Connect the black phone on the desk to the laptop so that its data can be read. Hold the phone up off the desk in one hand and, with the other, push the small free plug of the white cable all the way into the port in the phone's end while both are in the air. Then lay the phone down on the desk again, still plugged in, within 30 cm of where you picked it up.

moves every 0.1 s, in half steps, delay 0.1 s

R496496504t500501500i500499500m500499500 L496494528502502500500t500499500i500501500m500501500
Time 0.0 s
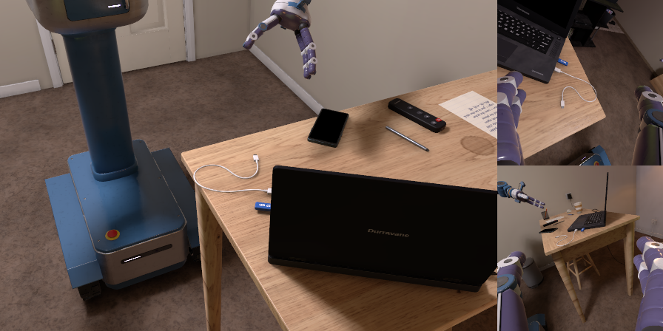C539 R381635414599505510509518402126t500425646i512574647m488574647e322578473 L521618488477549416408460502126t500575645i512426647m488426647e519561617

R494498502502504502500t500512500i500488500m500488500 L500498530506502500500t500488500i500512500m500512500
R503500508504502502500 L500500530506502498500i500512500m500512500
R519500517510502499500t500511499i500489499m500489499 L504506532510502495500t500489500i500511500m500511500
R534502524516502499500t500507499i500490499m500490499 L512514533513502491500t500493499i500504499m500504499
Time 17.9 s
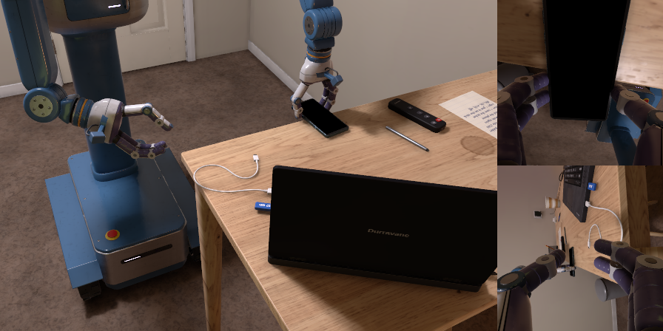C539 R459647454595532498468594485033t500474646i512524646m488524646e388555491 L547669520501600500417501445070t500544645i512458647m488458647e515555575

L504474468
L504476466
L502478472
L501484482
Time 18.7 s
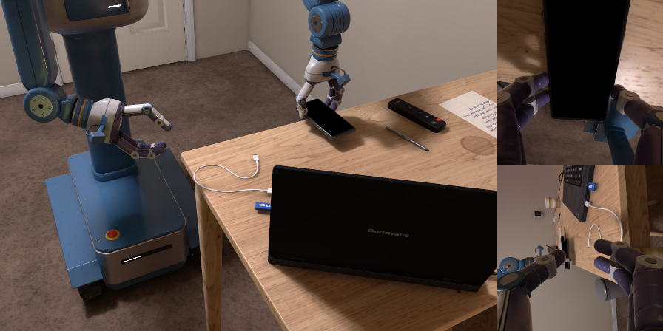C539 R459647454595532498468594485033t500474646i512524646m488524646e388555491 L548663509501600501417501445070t500544645i512458647m488458647e509554565

hold
L499496508
hold
L499496510
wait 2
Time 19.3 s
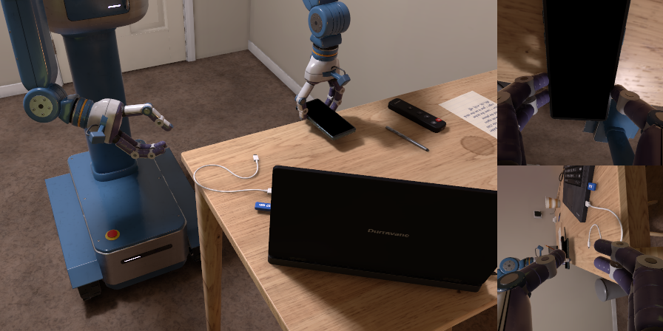C539 R459647454595532498468594485033t500474646i512524646m488524646e388555491 L548663509501600501417501445070t500544645i512458647m488458647e509554566

hold
Rt500501500 L494494504498502498500
L490494501498506498500
L486492495496512496500
L479490489494518494500
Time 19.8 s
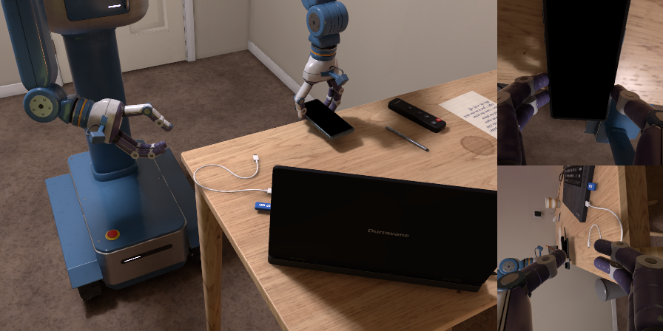C539 R459647454595532498468594485032t500475645i512524646m488524646e388555491 L547663508501600499415501447070t500544645i512458647m488458647e509553566

L473486484491524493500
L467486480491530493500
L464486478489534493500
L464486478489534493500
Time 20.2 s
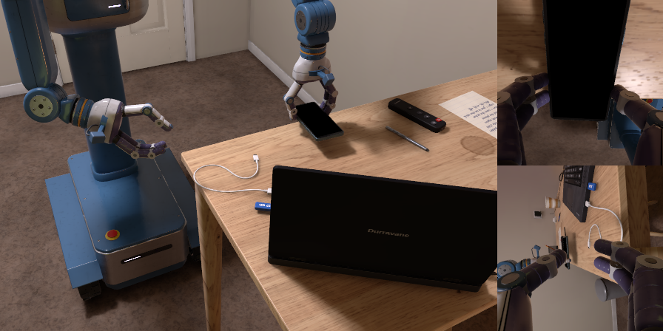C539 R459647454595532498468594485032t500475645i512524646m488524646e388555491 L542661503505600493407503464070t500544645i512458647m488458647e506550565

L464486476489536493500
L466486476489534493500
L466486476490534495500
L464486476492536495500
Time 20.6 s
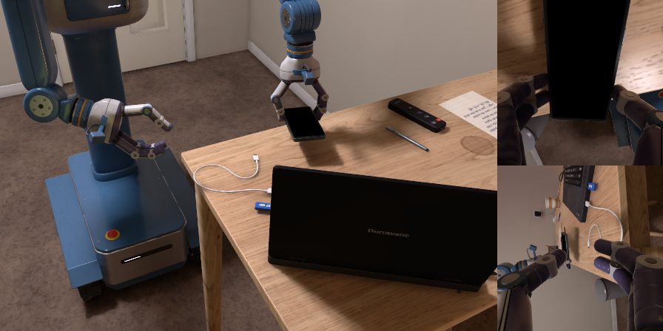C539 R459647454595532498468594485032t500475645i512524646m488524646e388555491 L535659496508598484401506488070t500544645i512458647m488458647e502546563

L464486476492536495500
L464486476492536495500
L466486476492536495500
L466486474492536495500
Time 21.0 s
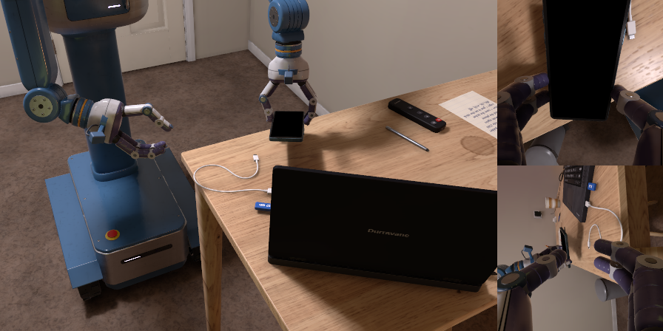C539 R459647454595532498468594485032t500475645i512524646m488524646e388555491 L529657490507597478401509510070t500544645i512458647m488458647e497543560

L466486474492536497500
L468488474494536496500
L468490474494536498500
L466492474494538498500
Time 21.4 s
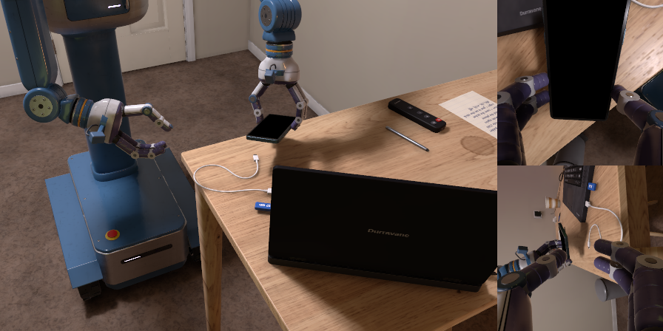C539 R459647454595532498468594485032t500475645i512524646m488524646e388555491 L521655483503596472408514538070t500544645i512458647m488458647e493541557

L466494474496538498500
L466496472496538498500
L466496470496538500500
L466498472496538502500
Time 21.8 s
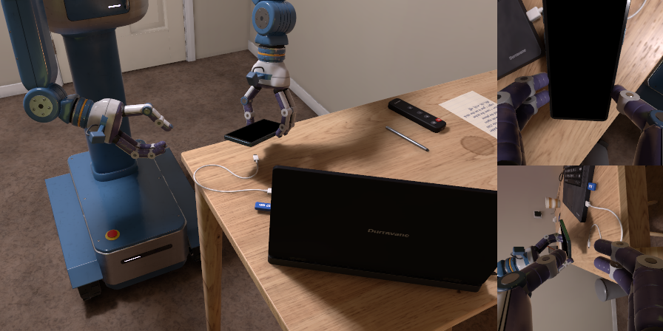C539 R459647454595532498468594485032t500475645i512524646m488524646e388555491 L514655476496595469422516560070t500544645i512458647m488458647e488542552

L466496472498538502500
L466498472498538502500
L466498470498540502500
L466498470498538504500
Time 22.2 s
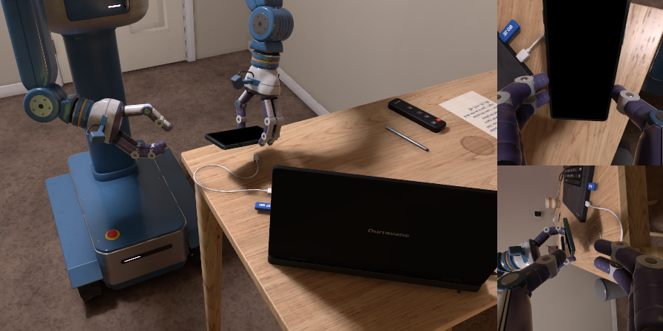C539 R459647454595532498468594485032t500475645i512524646m488524646e388555491 L507655470487595471440516579070t500544645i512458647m488458647e485544546

L466498470498538504500
L466498472496538504500
L466498472496538504500
L464498473498538506500
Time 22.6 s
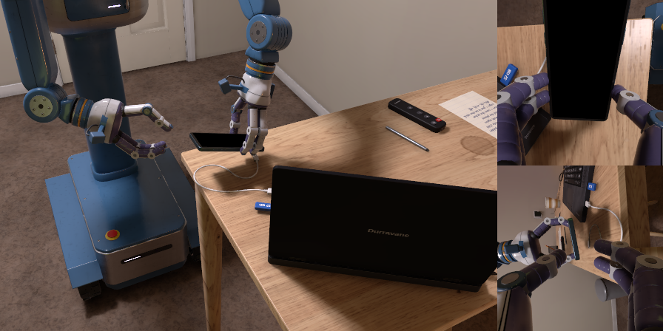C539 R459647454595532498468594485032t500475645i512524646m488524646e388555491 L500655463477594475464516592070t500544645i512458647m488458647e482549540

L462498473498536506500
L460496475498534506500
L456492479498528506500
L451488485498524506500
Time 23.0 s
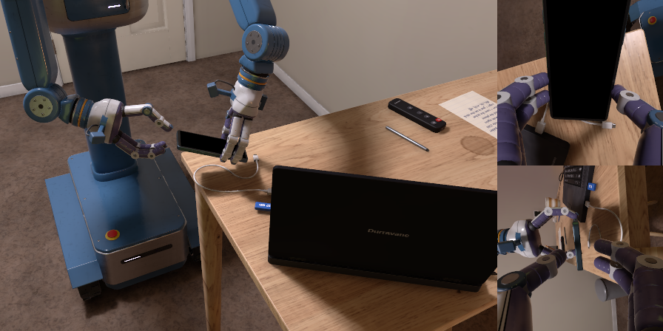C539 R459647454595532498468594486032t500475645i512524646m488524646e388554491 L494655457469593481485515598070t500544645i512458647m488458647e479556534

L443484492498516504500
L438480496498510502500
L438478502
L442478504
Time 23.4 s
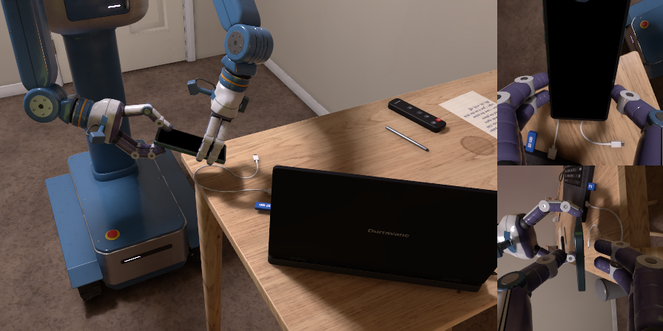C539 R459647454595532498468594485032t500475645i512524646m488524646e388555491 L481653454465592485497515599070t500544645i512458647m488458647e473556531

L454482505
L464486505498500502500
L476490506
L484492505
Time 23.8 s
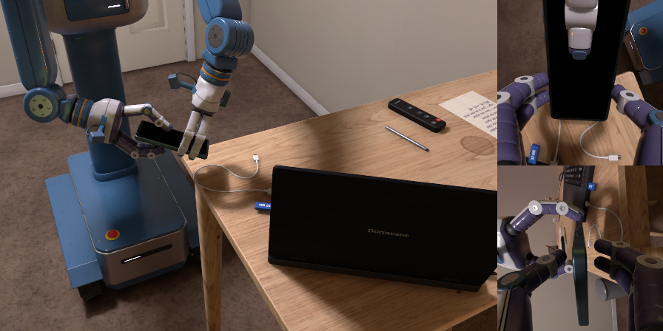C539 R459647454595532498468594485032t500475645i512524646m488524646e388555491 L473650454465592484497516599070t500544645i512458647m488458647e466552531

L492494505500500502500
hold
hold
Rt500505500i500496500m500496500
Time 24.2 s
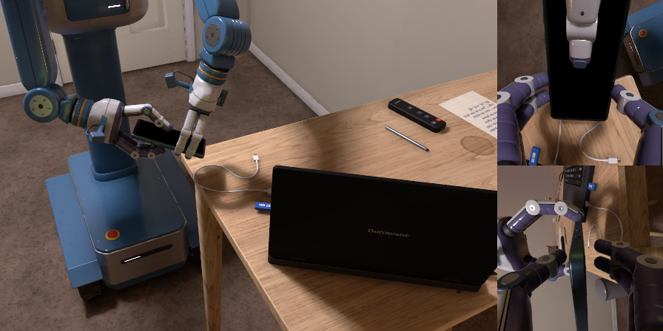C539 R459647454595532498468594485032t500475645i512524646m488524646e388555491 L472650454464592485497515599070t500544645i512458647m488458647e465552531

hold
Rt500505500i500496500m500496500
Rt500505500i500496500m500496500
Rt500505500i500496500m500496500
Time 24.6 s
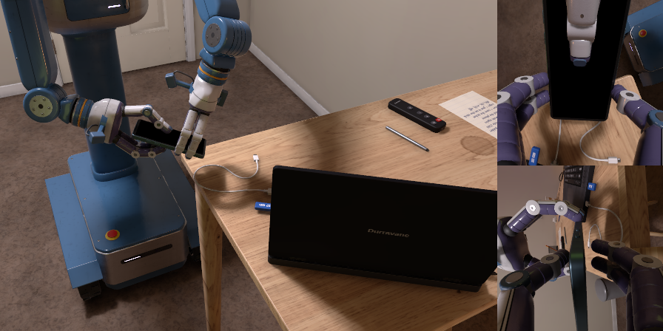C539 R459647454595532498468594485023t500480645i512520646m488520646e388555491 L472650454464592485497515599070t500544645i512458647m488458647e465552531

Rt500505500i500496500m500496500
Rt500505500i500496500m500496500
Rt500505500i500496500m500496500
Rt500505500i500496500m500496500
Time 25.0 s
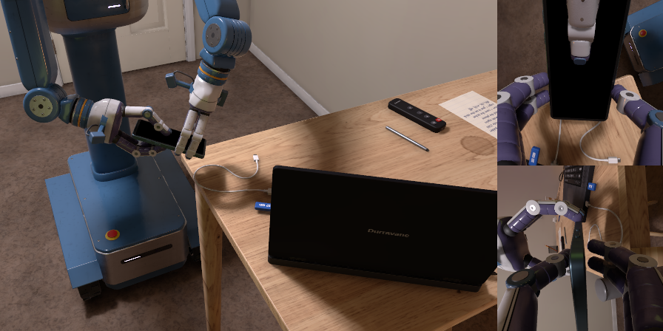C539 R459647454595532498468594485013t500486645i512516646m488516646e388555491 L472650454464592485497515599070t500544645i512458647m488458647e465552531

Rt500505500i500496500m500496500
Rt500500499i500496500m500496500
Ri500496500m500496500
Rt500506498i500497499m500497499
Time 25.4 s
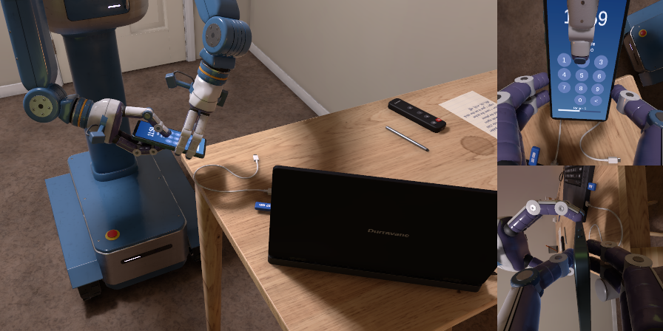C539 R459647454595532498468594485007t500488646i512512647m488512647e388555491 L472650454464592485497515599070t500544645i512458647m488458647e465552531

Rt500517493i500492496m500492496
Rt500525487i500485493m500485493
Rt500525486i500483492m500483492
Ri500482491m500482491
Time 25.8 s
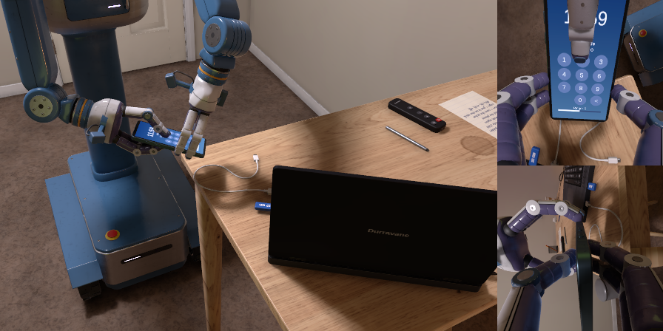C539 R459647454595532498468594485003t500491645i512512646m488512646e388555491 L472650454464592485497515599070t500544645i512458647m488458646e465552531

Rt500523487
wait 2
Lt500475496i500519498m500520498
Lt500491502i500507502m500507502
Lt500509505i500488504m500489504
Lt500524502i500473501m500473501
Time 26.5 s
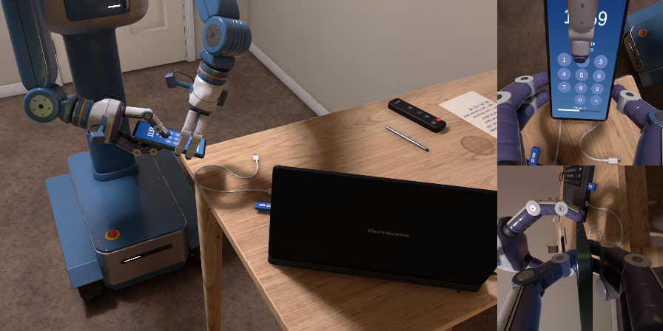C539 R459647454595532498468594486003t500492645i512511646m488511646e388555491 L472650454464592485497515599071t500545646i512457648m488457648e465552531

R498496504 Lt500527499i500474499m500474499
Lt500521496i500483497
Lt500511497i500490497m500490497
Lt500504498
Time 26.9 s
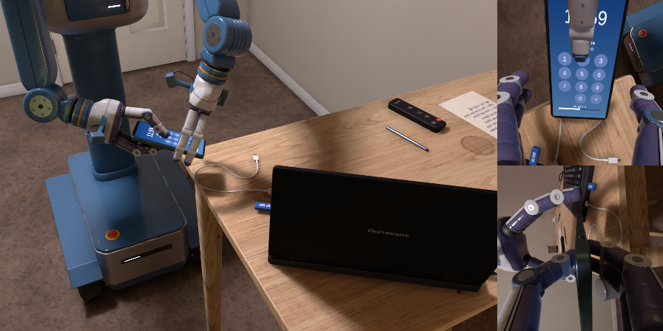C539 R459647454595532498468594486003t500492645i512512646m488512646e388555491 L472650454464592484497515599124t500572647i512431648m488431648e465552531

Lt500503499
hold
L496494506t500495500i500510500m500510500
L498490506t500491501i500504501m500504501
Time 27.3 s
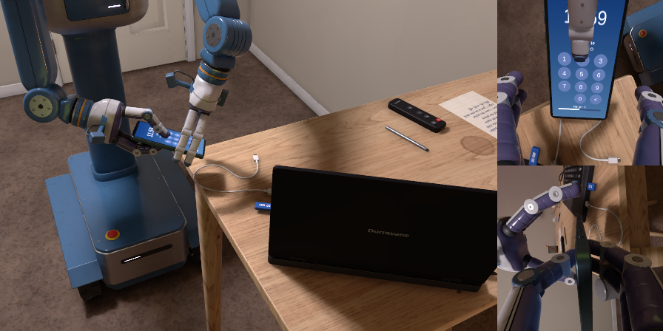C539 R459647454595532498468594485003t500492645i512512646m488512646e388555491 L472650454464592485497515599126t500575645i512427647m488427647e465552531

L503482508500500500500t500491503i500504502m500505502
L509476509500498500500t500498499i500502499m500503499
L515472511502492498500t500492499i500509499m500510499
L521472513506486498500
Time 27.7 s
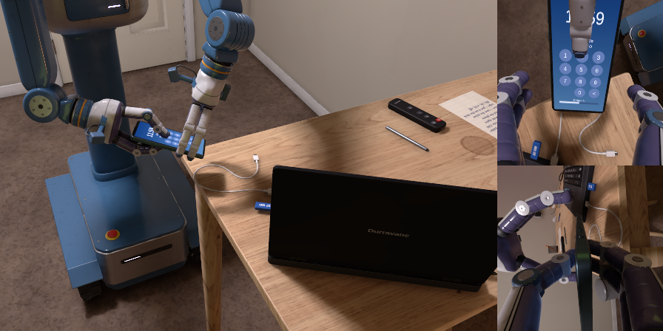C539 R459647454595532498468594485003t500492645i512512646m488512646e388555491 L474646455464592484496515599115t500567647i512434648m488435648e466550533

L525476516508480497500t500491499i500509499m500510499
L529488516510474495500t500493500i500510500m500511500
L533494516510468495500t500494500i500511500m500512500
L533498516510464495500t500494500i500511500m500512497
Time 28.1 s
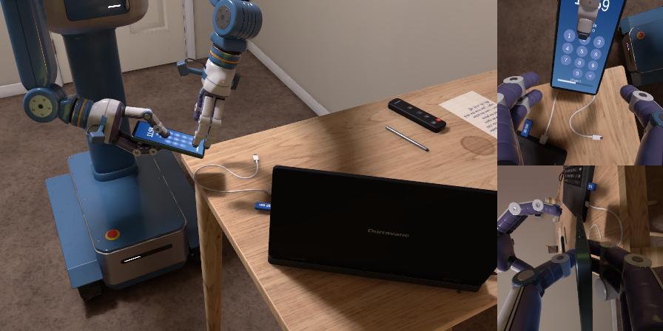C539 R459647454595532498468594485003t500492645i512511646m488512646e388555491 L480643457469594485480510598092t500556646i512446647m488448647e467547535

L533500516512462493500t500493500i500511496m500512492
R498498506500500498500 L533502518512462493500t500493500i500511492m500513487
R498500504502500494500 L533502518510464493500t500492498i500513485m500512487
R498500504503500490500 L533502516510464493500t500492494i500511487m500511491
